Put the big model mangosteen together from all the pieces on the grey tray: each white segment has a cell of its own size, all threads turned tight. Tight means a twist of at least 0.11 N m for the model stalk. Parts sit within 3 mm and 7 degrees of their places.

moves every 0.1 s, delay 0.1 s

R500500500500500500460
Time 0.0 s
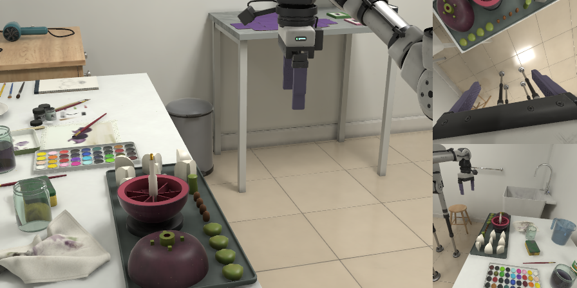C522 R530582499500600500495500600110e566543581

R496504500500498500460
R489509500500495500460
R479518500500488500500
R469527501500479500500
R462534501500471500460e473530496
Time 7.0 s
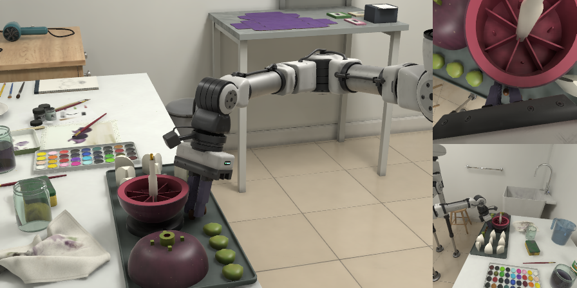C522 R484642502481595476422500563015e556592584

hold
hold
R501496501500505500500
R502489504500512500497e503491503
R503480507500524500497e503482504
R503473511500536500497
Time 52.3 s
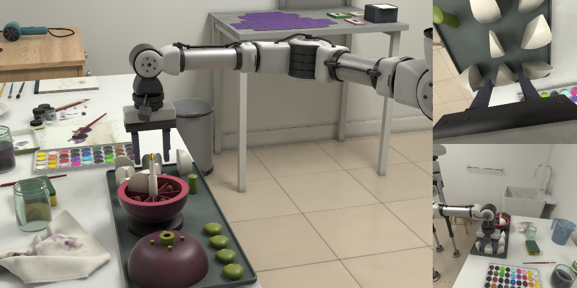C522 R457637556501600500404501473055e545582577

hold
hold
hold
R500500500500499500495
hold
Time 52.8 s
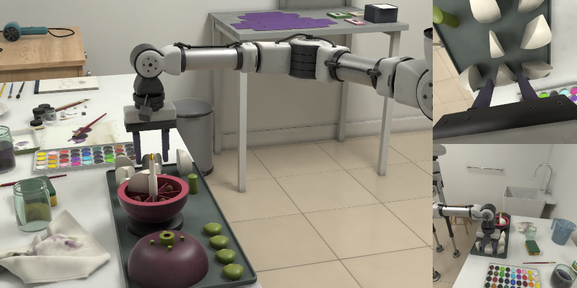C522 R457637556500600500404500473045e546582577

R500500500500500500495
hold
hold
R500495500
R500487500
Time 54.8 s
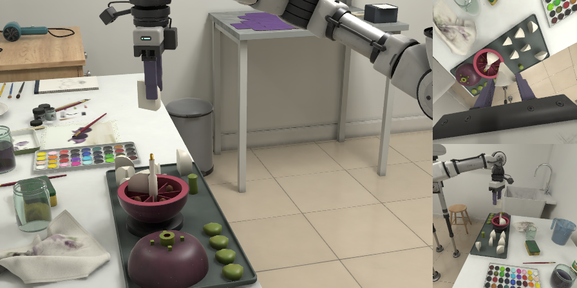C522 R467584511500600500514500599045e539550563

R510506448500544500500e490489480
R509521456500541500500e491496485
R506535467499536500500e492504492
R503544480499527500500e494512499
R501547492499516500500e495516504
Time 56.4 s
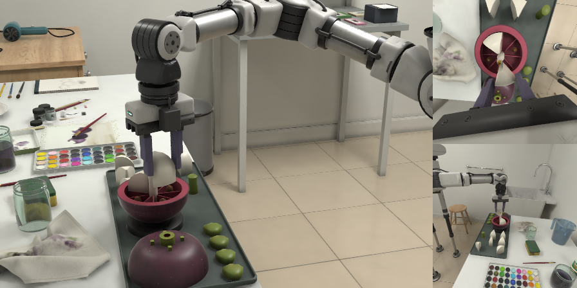C522 R472613487500600500582500557045e532555556

R500516500e498504499
R500513500500500500500
R500509500
R500507500
R500507500
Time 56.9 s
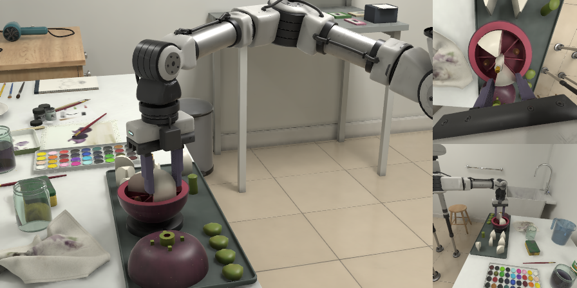C522 R472621487500600500582500557045e531558556

R500507500
R500506500
R500505500
R500504500
hold
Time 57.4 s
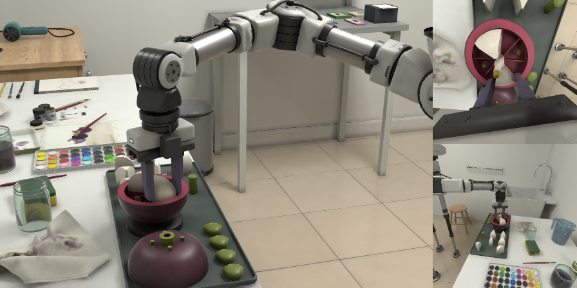C522 R472624487500600500582500557045e531560556

hold
hold
R500500500500500500510
R500500500500500500506
hold
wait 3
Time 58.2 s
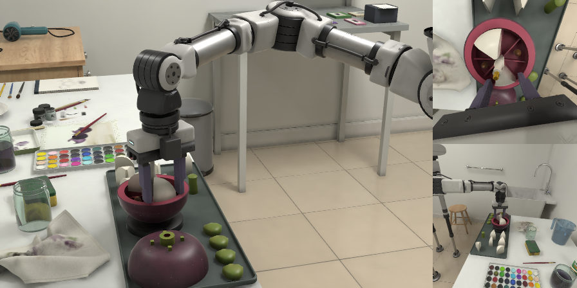C522 R472625487500600500582500557055e531560557

hold
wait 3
R500491501500494500500
R499479503500485500500
R496466508500472500500e505487501
R492459515500461500500e506487502
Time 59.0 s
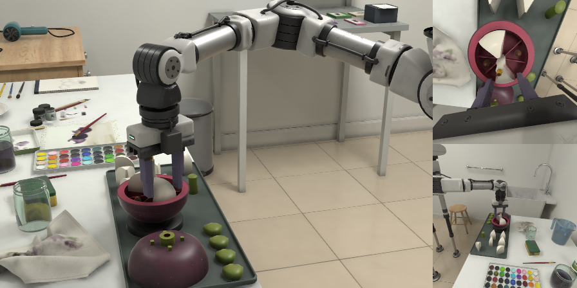C522 R472620487500600500576500565051e531559557

R487461525500453500500e505493504
R484470533500449500500e505500507
R482482538500447500500e503505507
R481490539501446500500e502507506
R480498540501447500500e501508505
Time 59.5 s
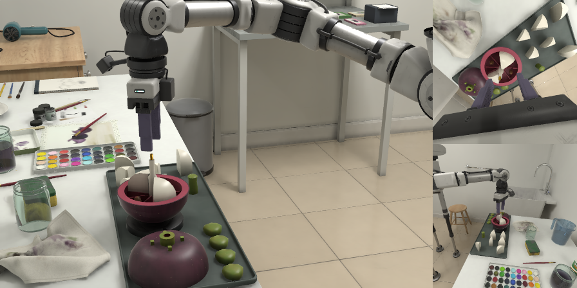C522 R465603501500600500502500600051e534556559

R480504539500447500500e500511505
R480509539500447500500e499513504
R481513538500446500500e499513503
R481520538500446500500e498516502
R481526537500448501500e498516502
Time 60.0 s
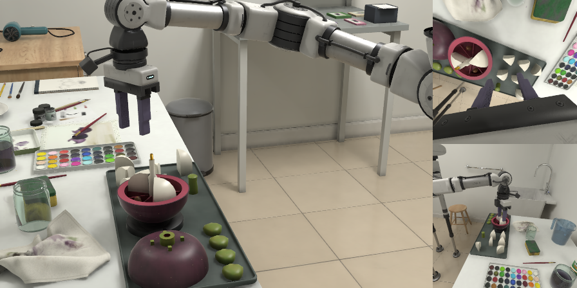C522 R454606522501600500418501558051e534562562

R483532532501452501500e499518502
R487535526501458501500e497518501
R492531516500469501500
R496523507500480501500
R498512502
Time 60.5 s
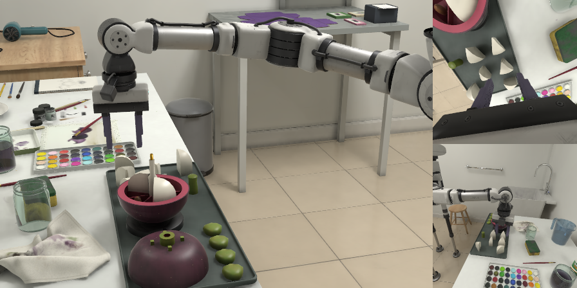C522 R446622537501600500402501481051e532572562

R500505500501497500500
R500500500
hold
R500501500
R500509500
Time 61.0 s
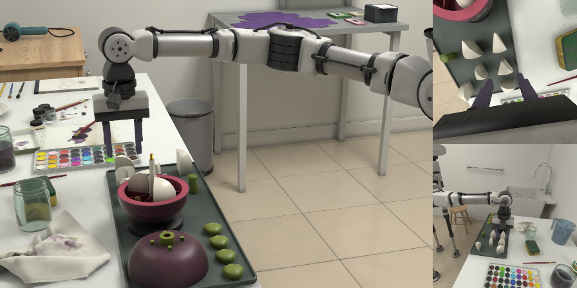C522 R445625537500600500404500473051e532573563

R500517500
R500520500
R500520500
R500517500
R500514500
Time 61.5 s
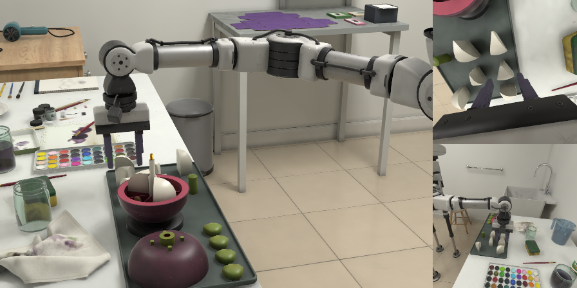C522 R445632537500600500404500473051e532578563

R500509500
R500505500e500499500
R500503500
hold
hold
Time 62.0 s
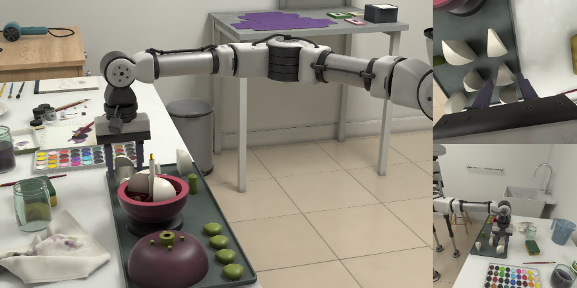C522 R445637537500600501404500473051e532580563

hold
R500499500500500500495
hold
R500500500
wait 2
R500500500500500500495
hold
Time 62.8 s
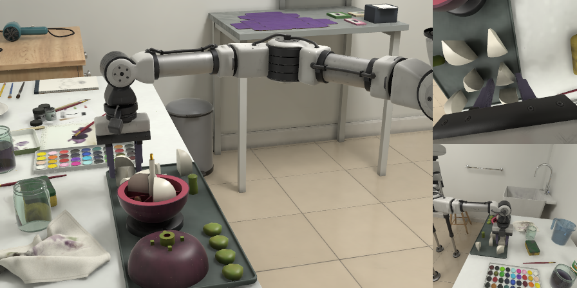C522 R445637537500600500404500473046e532580563

R500500500500500500495
hold
hold
R500496500
R500488500500501500500
R503476498500506500500
